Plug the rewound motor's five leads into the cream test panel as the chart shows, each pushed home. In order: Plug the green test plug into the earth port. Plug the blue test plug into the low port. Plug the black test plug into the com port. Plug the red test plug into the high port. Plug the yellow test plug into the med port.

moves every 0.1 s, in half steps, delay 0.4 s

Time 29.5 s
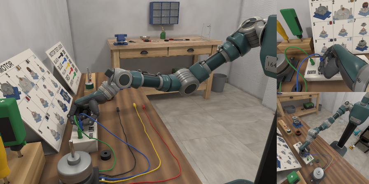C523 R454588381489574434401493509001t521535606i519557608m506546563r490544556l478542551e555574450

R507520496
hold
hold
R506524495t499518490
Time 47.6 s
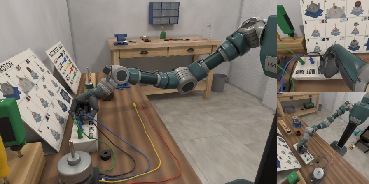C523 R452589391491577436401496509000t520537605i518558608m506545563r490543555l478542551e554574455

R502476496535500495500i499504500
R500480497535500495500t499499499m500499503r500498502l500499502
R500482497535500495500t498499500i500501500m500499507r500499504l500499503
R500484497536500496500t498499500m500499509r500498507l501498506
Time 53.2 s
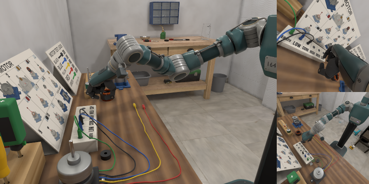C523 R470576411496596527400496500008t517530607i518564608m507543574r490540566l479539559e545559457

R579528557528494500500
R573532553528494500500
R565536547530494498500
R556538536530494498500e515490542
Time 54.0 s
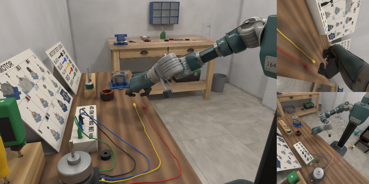C523 R502586438491577564401498488008t517530607i518564608m507543574r490540566l479539559e557568486

R504508502
hold
hold
hold
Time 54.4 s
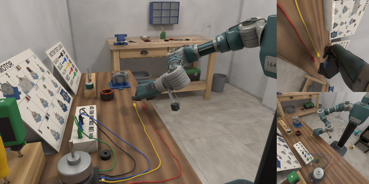C523 R507592442488566574401499485008t517530607i518564608m507543574r490540566l479539559e553556491

R503502497
R503506497500502500500
R503516497
R503526497
R503532497500502500500
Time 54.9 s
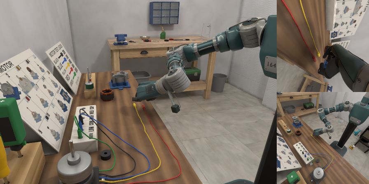C523 R507592442488565575401500484008t517530607i518564608m507543574r490540566l479539559e552555491

R502532499
R502526499
R503520497501500502500
hold
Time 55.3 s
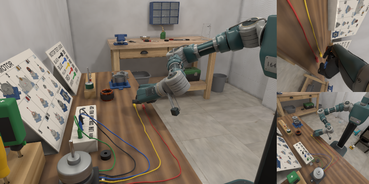C523 R507596442489565575401500485008t517530607i518564608m507543574r490540566l479539559e553556490

R503504500
hold
hold
Rt501504500i501495500
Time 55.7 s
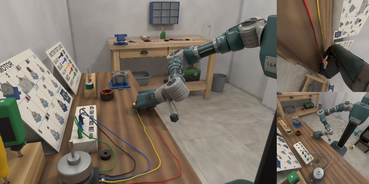C523 R507602442489564576401500486008t517530606i518564608m507543574r490540566l479539559e553559489

R503506500
hold
Rt501503500i501495500
hold
Ri501495500
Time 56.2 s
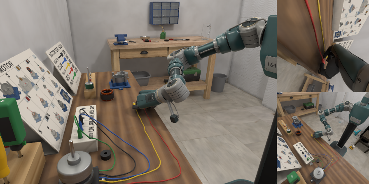C523 R507602442489564576401499486008t517531606i518564608m507543574r490540566l479539559e553559489

Rt500502500i500495500
R506506500500500497500
R507498502497500497500t501501499i501497499
R505488503493500498500t501509495i502489494m500500498r500500498l500500498
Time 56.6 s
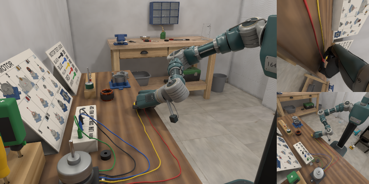C523 R507602442489564576401499487002t517535606i518561608m507543574r490540566l479539559e553559489

R501466504484502500500t503516490i504483489m500500497r500500497
R496448501476504499500t502514492i503486491m500500497l500500497e503472529
R485438497469504500500t501510495i502490495m500500497r500500497e502466530
R474434491465504498500t501508495i502491495m500500497r500500497l501501498
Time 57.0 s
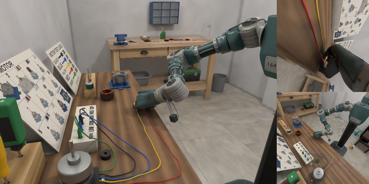C523 R507602442490565575401500487001t517535607i518559608m507543574r490540566l479539559e554559490

R463436481463504500500m500500497r500500497l501501498
R455442475462504501500m500500497r500500497l500501498
R449450470462504501500
R443456467462506501500m500500497r500501497l500500498
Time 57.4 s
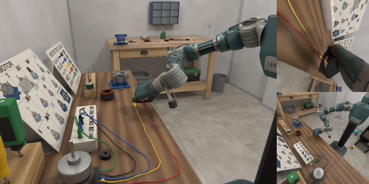C523 R506593442491577563401498489000t518536606i518558608m507543571r490540563l479540557e554554495

R438462461462506501500
R433468457462504501500t501510495i502490494m500500497l500501498
R430474454462504501500t501512494i502488493m500501498r499501499l500501498
R430480454462504501500t502514492i502486491r499501499e483500467
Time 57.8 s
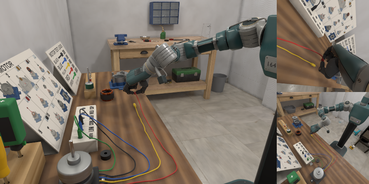C523 R496581436494592540400496492000t518535606i519558608m507543567r491540559l479541554e553550496

R430488451462504501500t502516491i501485490m500501499e485502466
R430492451462504501500t502518489i502483488m500501499r500501499
R433498452462506501500i503482488
R437504453463506502500r500501499
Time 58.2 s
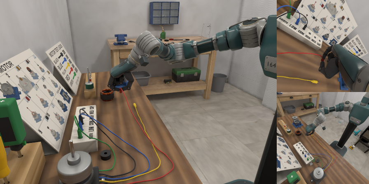C523 R481574426496599513400496497000t518536606i520558608m507544564r490541557l478541552e550550490

R444512455463506502500t503519488
R450516459463504502500
R456522464462504501500
R465526467463506502500
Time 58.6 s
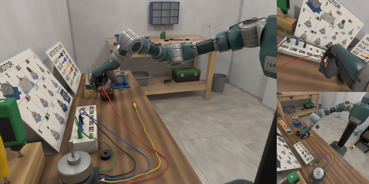C523 R466573415497599484400497502001t518536606i519558608m507545563r490542556l478542551e546551481

R475528474466506503500
R486526480470504502500
R494520490477504501500
R500516494486502502500t502515491i503486490
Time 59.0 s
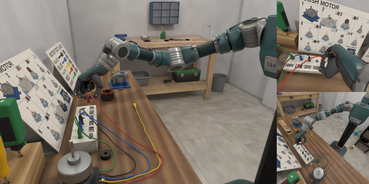C523 R454575404497590457400499505001t518536606i519558608m507545562r490543556l478542551e545555473

R502508496493502501500t501510494i502490493m500500499r500501499l500501499
Rt501508496i501492495
Ri502492495
Rm500500501
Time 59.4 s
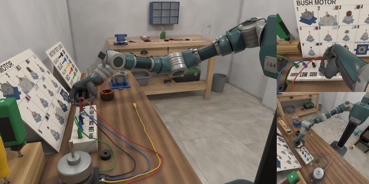C523 R449580399495579438400500509001t518536606i519558608m507545562r490543556l478542551e547560470

R504498499
R506502500500500503500
R507508499500500506500
R507510499
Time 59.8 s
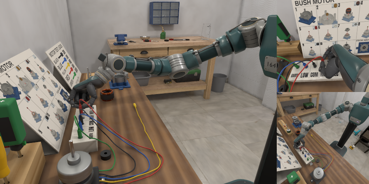C523 R449581399494577436400500509001t518535606i518558608m507545562r490543555l478543550e548561470

R504508499500500503500
R503506500
R504504499
R504504499
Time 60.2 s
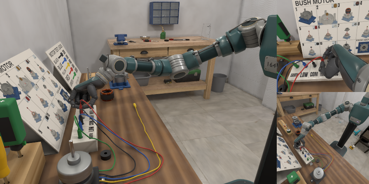C523 R450582399493576436400498509001t518535606i519558608m507545563r490543555l478543550e548562471

hold
R503504497t501509496i501491495r500500501l500499501
R503506497t501511494i501489493
Rt502513493i502487492
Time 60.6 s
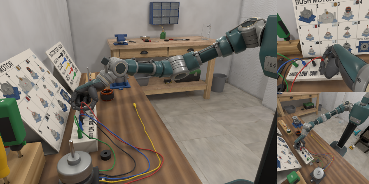C523 R450584399492576436400497509001t518535606i519558608m507545563r490543555l478543550e549564471

R504508499t502515491i503486491
R504510499t502517490i503484490
R504512499t502519488i504483488
Rt502519489
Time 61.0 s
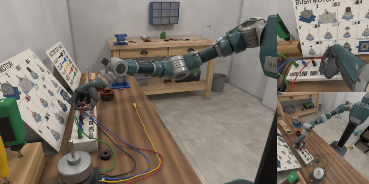C523 R450584399492576435400497509001t518535606i518558608m507545563r490543556l478542551e549564471

R503498497
hold
hold
hold
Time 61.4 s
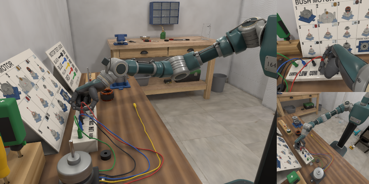C523 R450584399491576435401497509001t519535606i519558608m507545563r490543556l478542551e549564471

hold
hold
R503492497t501514492i503486492m500500499r499501499l500501499
R503486497t500510495i502490495m500501498r499501498
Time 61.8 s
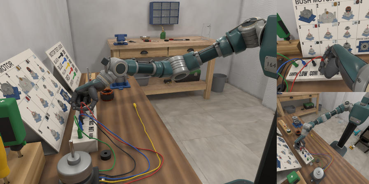C523 R450584399492576436400497509001t519535606i518558607m507545563r490543556l478542551e549564471

R502482499t500508496i501492496m500501499r500500499
R503484500i502492495
Rm500499501
hold
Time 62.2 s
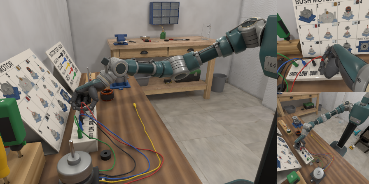C523 R450584399492576436400497509001t519535606i518558608m507545563r490543556l478542551e549564471

R503498497
hold
Rr500500501l501499501
R503502500
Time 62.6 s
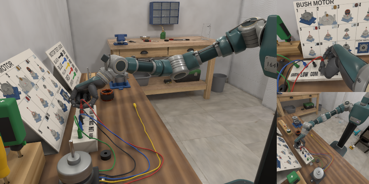C523 R450581399492576436400497509001t518535606i519558608m507546562r490543555l477543550e549563471

R503506503502498499500
R501508504
R501506504503500500500
R503506503
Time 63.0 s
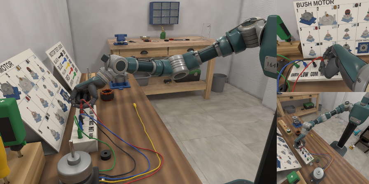C523 R450581399492576436400497509001t518536606i519558608m507545562r490543555l478542550e549563471

R503506500
R504506499
R503504497
R504502499
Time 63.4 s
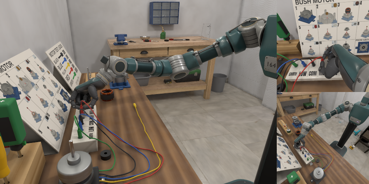C523 R450583400493577437400498509001t518536606i519558608m507545562r490543556l478542551e549563471

R504502499
R504502499
R504504499t501510495i501490494
R504504499t502512494i502488493
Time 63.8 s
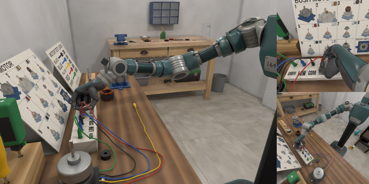C523 R450585400492577437400497509001t518535606i519558608m507545562r490543556l478542551e549563471

R504506499t502514492i502486491
Rt502516491i501485490
R502504499t502517490i498484489
R502508499t503518489i500482488
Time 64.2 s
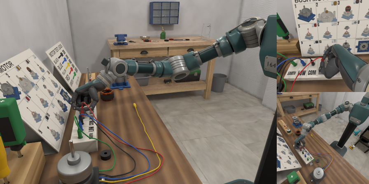C523 R450585400492577437400497509001t518536606i519558608m507545562r490543556l478542551e549564472

Ri502482488
hold
R504498499
hold
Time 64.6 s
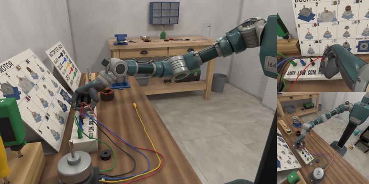C523 R450585400492577437400497509001t518536606i520558608m507545562r490543556l478542551e549564471

hold
hold
hold
hold
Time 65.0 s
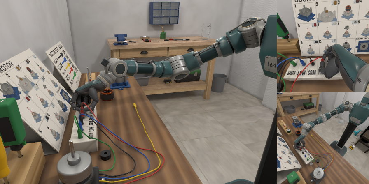C523 R450585400492577437400497509001t518536606i519558608m507545562r490543556l478542551e549564471

R504502499
R506506498
R506512498
R506520498
R506528498
R506530498
